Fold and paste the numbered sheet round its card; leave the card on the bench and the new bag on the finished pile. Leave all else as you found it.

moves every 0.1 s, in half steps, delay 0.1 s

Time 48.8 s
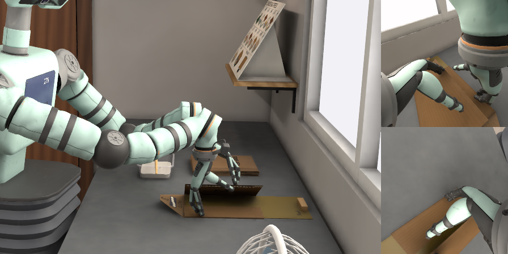C513 R520640639560579514423561482080t513490603i518589604m503590605e455595596 L520632653491585448401498514081t513511603i518411604m504410605e451623726

L480556477497494494500
L489544486
Rm500503500 L496532493
L497518497
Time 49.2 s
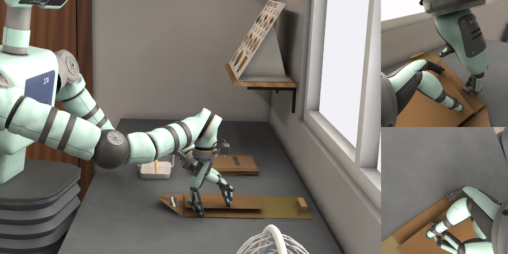C513 R520640639560579514423561482080t513490603i518589604m503590605e455595596 L516645647497584446401504511081t513511603i518411604m504410605e442630723

hold
L499502499500500500500m499501500
hold
L499500499
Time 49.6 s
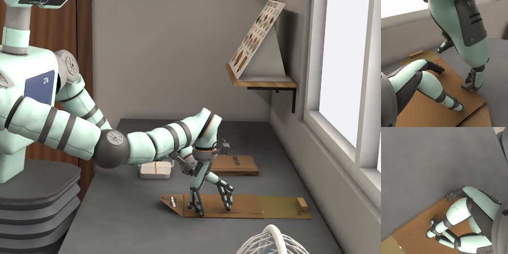C513 R520640639560579514423561482080t513490603i518589604m504589605e455595596 L516647647498584445401505511081t513511603i518411604m505409605e441631723

Lm498501501
hold
Lm498502501
hold
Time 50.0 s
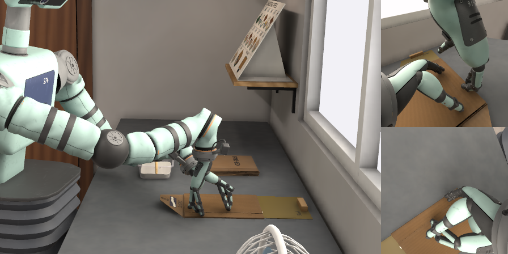C513 R520640639560579514423561482080t513490603i518589604m504589605e455595596 L516647647498584445401505511081t513511603i518411604m504410605e441631723

hold
hold
Lm498502501
hold
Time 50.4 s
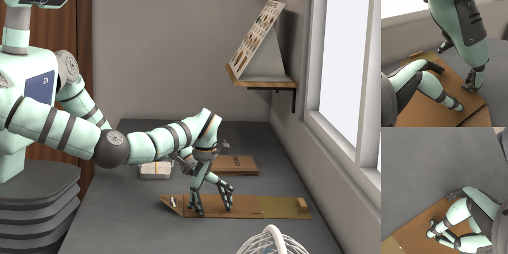C513 R520640639560579514423561482080t513490603i518589604m504589605e455595596 L516647647499584445401505511081t513511603i518411604m504410605e441631723

hold
Lm497502500
hold
hold
